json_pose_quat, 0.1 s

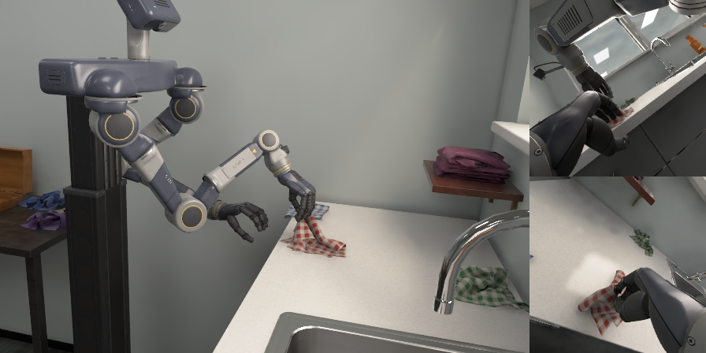R 490 96 988, 0 1 -100, 100 -10 0, 0, tips 17 50 119, 23 60 125, 5 38 121, -12 47 122, -28 49 110. L 359 75 923, 76 -27 -59, -56 20 -81, 39, tips 15 -20 124, 21 -74 125, 4 -74 125, -13 -75 122, -28 -77 109. Base. Camera 690 -1188 1442, -23 94 -25, 97 25 5
{"right": {"position": [0.490, 0.096, 0.988], "rotation": [0.002, -0.741, -0.671, -0.003], "gripper": 0.000, "thumb": [0.017, 0.050, 0.119], "index": [0.023, 0.060, 0.125], "middle": [0.005, 0.038, 0.121], "ring": [-0.012, 0.047, 0.122], "little": [-0.028, 0.049, 0.110]}, "left": {"position": [0.359, 0.075, 0.923], "rotation": [0.259, -0.512, 0.731, -0.369], "gripper": 0.039, "thumb": [0.015, -0.020, 0.124], "index": [0.021, -0.074, 0.125], "middle": [0.004, -0.074, 0.125], "ring": [-0.013, -0.075, 0.122], "little": [-0.028, -0.077, 0.109]}, "base": [0.000, 0.000, 0.000]}

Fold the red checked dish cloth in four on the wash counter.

{"right": {"position": [0.487, 0.097, 0.988], "rotation": [0.002, -0.739, -0.674, -0.002], "thumb": [0.020, 0.071, 0.106], "index": [0.020, 0.039, 0.116], "middle": [0.006, 0.036, 0.119]}, "left": {"position": [0.360, 0.073, 0.922], "rotation": [0.259, -0.512, 0.731, -0.370], "middle": [0.004, -0.075, 0.125]}}
